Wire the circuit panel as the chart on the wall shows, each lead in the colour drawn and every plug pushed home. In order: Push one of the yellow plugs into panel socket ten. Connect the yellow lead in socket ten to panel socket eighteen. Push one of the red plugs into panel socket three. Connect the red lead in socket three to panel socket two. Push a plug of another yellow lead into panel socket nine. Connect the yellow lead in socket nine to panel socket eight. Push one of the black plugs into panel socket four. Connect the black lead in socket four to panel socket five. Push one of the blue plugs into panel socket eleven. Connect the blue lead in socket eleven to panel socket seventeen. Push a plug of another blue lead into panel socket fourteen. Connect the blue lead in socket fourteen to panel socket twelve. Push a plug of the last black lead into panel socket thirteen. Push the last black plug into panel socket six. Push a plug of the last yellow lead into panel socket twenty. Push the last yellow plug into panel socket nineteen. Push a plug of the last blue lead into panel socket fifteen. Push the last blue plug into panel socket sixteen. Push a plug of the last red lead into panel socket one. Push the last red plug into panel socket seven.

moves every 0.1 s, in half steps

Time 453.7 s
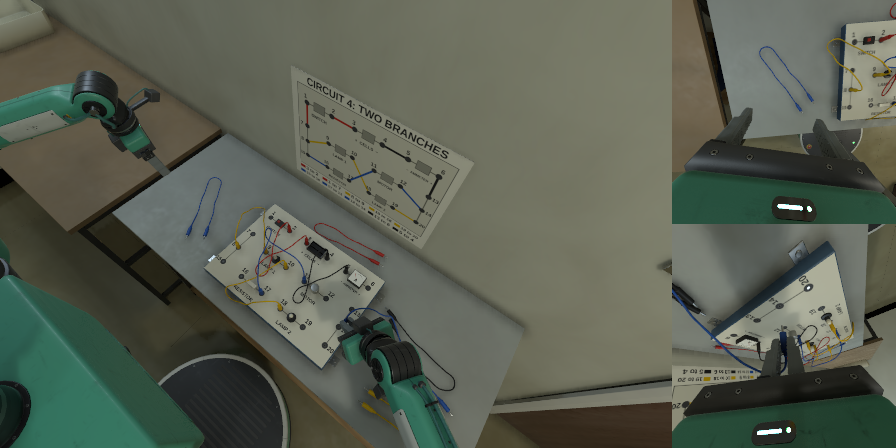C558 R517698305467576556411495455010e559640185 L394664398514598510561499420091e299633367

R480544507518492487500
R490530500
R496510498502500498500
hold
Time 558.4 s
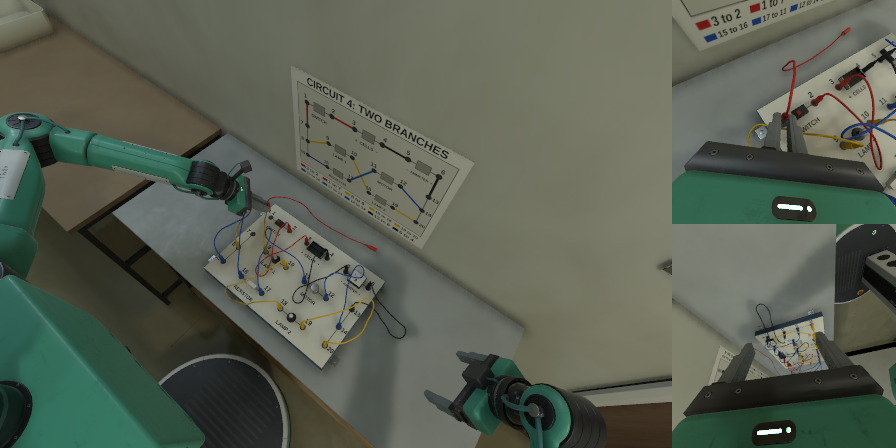C558 R561663271469588535426500433090e549626164 L461705392565575512518499402010e335639388

L498498498
L498498498500500500500
hold
hold
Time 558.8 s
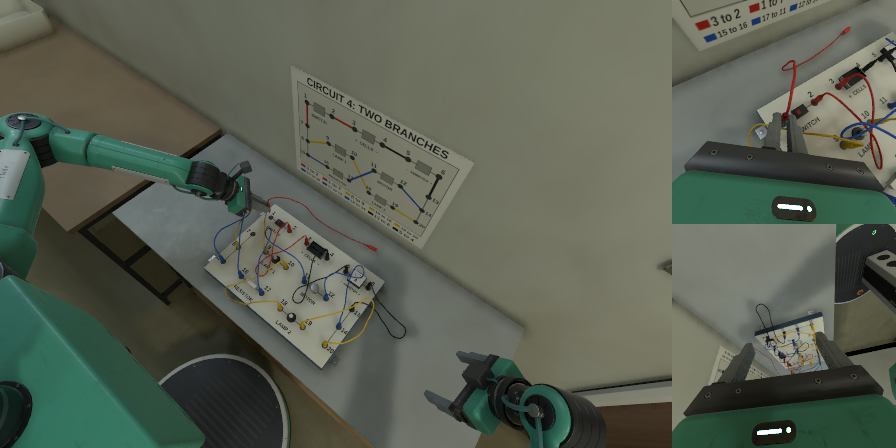C558 R561663271469588535426500433090e549626164 L461705392565575512518500402010e335639388

L496508494
L494518490498500500500
L494522492
L498518496
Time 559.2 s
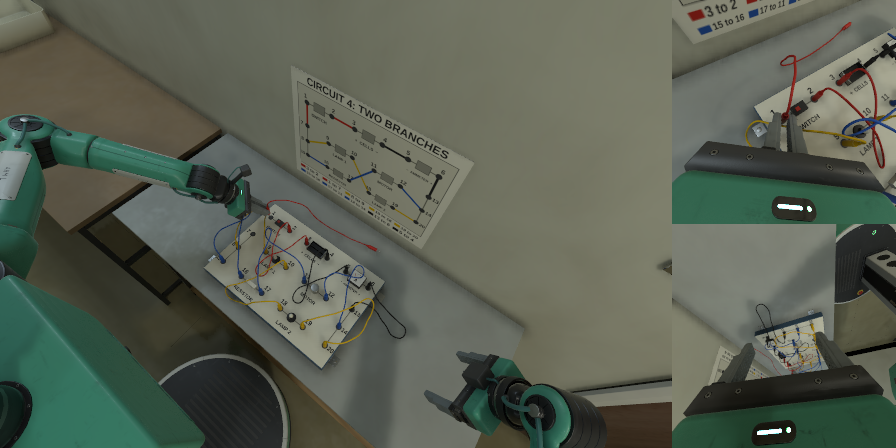C558 R561663271469588535426500433090e549626164 L460708391565575511518499402010e334640388

L502514498
L504508502
L506504502
L506502502
